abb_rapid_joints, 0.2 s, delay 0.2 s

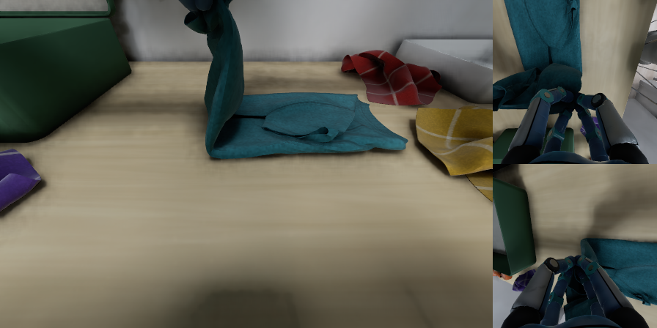R joints 111 44 -97 97 -73 49 37, 500 -23 967, 21 37 -91, -78 -50 -38, 3, tips 0 -7 124, 7 0 126, 0 9 123, -8 0 125. L joints 102 29 -73 104 -78 89 -48, 357 1 964, 0 0 -100, -81 -58 0, 0, tips 0 6 122, 12 0 119, 0 -5 124, -4 0 122. Torso joints 373. Base. Head -8 45. Camera 159 -11 966, 70 -10 -71, -14 -99 0
T_ROB_R: MoveAbsJ [111.3,43.9,-96.7,97.3,-73.0,48.8,37.3], vmax, fine, tool0;
T_ROB_R: g_MoveTo 2.5;
T_ROB_R: Set_thumb [0.0,-7.0,123.5];
T_ROB_R: Set_index [6.5,0.0,126.4];
T_ROB_R: Set_middle [0.0,8.9,122.7];
T_ROB_R: Set_ring [-8.5,0.0,125.1];
T_ROB_L: MoveAbsJ [102.1,29.1,-72.7,104.2,-78.1,89.3,-47.9], vmax, fine, tool0;
T_ROB_L: g_MoveTo 0.0;
T_ROB_L: Set_thumb [0.0,6.3,122.4];
T_ROB_L: Set_index [12.0,0.0,119.3];
T_ROB_L: Set_middle [0.0,-5.0,123.7];
T_ROB_L: Set_ring [-4.1,0.0,122.4];
Set_torso [372.9];
Set_base [0.0,0.0,0.0];
Set_head [-8.1,45.0];

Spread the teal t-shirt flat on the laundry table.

T_ROB_R: MoveAbsJ [110.7,38.6,-94.8,92.2,-70.9,49.7,32.4], vmax, fine, tool0;
T_ROB_R: g_MoveTo 0.0;
T_ROB_R: Set_thumb [0.0,21.7,100.0];
T_ROB_R: Set_index [-37.0,0.0,85.1];
T_ROB_R: Set_middle [0.0,-27.6,89.0];
T_ROB_R: Set_ring [32.1,0.0,85.4];
T_ROB_L: MoveAbsJ [101.2,33.3,-72.5,108.5,-77.7,89.1,-43.7], vmax, fine, tool0;
T_ROB_L: Set_thumb [0.0,-19.8,100.6];
T_ROB_L: Set_index [-16.8,0.0,97.4];
T_ROB_L: Set_middle [0.0,30.9,86.9];
T_ROB_L: Set_ring [30.7,0.0,87.7];
Set_base [1.7,4.5,-4.7];
